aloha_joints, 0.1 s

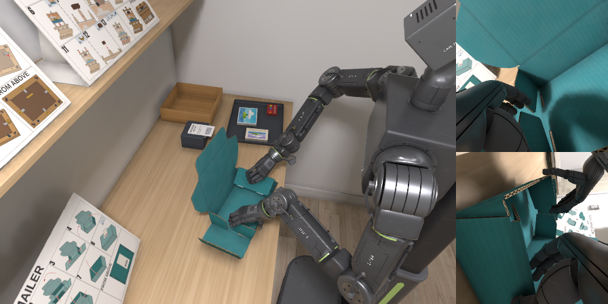R joints 54 48 -105 104 -20 -17 31, 455 -96 868, 65 4 -76, 0 100 6, 33, tips 14 16 105, 16 66 105, 3 57 105, -11 52 102, -23 55 92. L joints -9 12 -29 116 -20 -72 43, 405 115 868, 4 1 -100, -98 -17 -4, 81, tips 11 10 102, 17 -88 103, 3 -93 103, -11 -91 102, -24 -90 85. Torso joints 850. Base. Camera 252 688 1763, 27 -68 -69, -93 -38 1
[-0.151, 0.208, -0.500, 2.018, -0.349, -1.262, 0.744, 1.00, 0.011, 0.010, 0.102, 0.017, -0.088, 0.103, 0.003, -0.093, 0.103, -0.011, -0.091, 0.102, -0.024, -0.090, 0.085, 0.950, 0.836, -1.839, 1.815, -0.354, -0.297, 0.538, 0.41, 0.014, 0.016, 0.105, 0.016, 0.066, 0.105, 0.003, 0.057, 0.105, -0.011, 0.052, 0.102, -0.023, 0.055, 0.092, 0.850, 0.000, 0.000, 0.000]

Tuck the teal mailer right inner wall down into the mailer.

[-0.128, 0.207, -0.492, 2.064, -0.312, -1.334, 0.702, 1.00, 0.012, 0.035, 0.083, 0.017, -0.109, 0.090, 0.003, -0.110, 0.092, -0.011, -0.110, 0.089, -0.026, -0.104, 0.072, 0.955, 0.829, -1.849, 1.806, -0.347, -0.292, 0.535, 0.23, 0.013, 0.023, 0.104, 0.018, 0.058, 0.105, 0.003, 0.056, 0.105, -0.011, 0.052, 0.102, -0.023, 0.055, 0.092, 0.850, 0.000, 0.000, 0.000]
